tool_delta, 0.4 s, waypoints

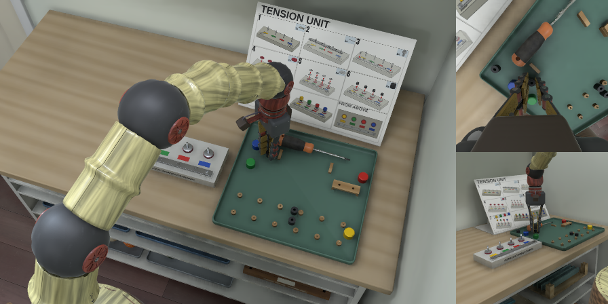R 84 1114 764, 1 100 0, 46 0 -89, 16. Camera 1153, -2 83 56, 100 3 0

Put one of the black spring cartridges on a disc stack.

R460471455500500500494
